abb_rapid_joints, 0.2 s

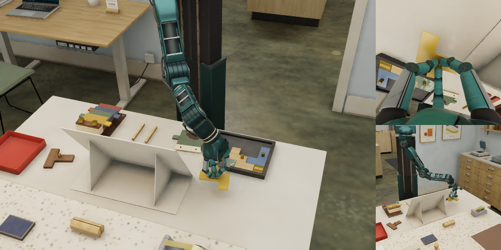R joints -55 30 67 34 -74 120, 320 446 926, 0 0 -100, 38 -93 0, 6, tips 0 -9 152, 11 6 153, -11 6 152. Torso joints 809. Base. Camera 1158 1113 1995, -57 -54 -62, -66 75 -4
MoveAbsJ [-55.0,29.6,66.5,34.2,-74.4,119.7], vmax, fine, tool0;
g_MoveTo 6.3;
Set_thumb [0.0,-9.5,152.4];
Set_index [10.8,6.2,152.7];
Set_middle [-10.8,6.2,151.8];
Set_torso [809.0];
Set_base [0.0,0.0,0.0];

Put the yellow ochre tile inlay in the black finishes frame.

MoveAbsJ [-60.4,22.1,81.2,29.8,-77.1,130.7], vmax, fine, tool0;
g_MoveTo 23.1;
Set_thumb [0.0,16.0,135.9];
Set_index [-20.7,-12.8,126.7];
Set_middle [18.7,-10.3,127.8];
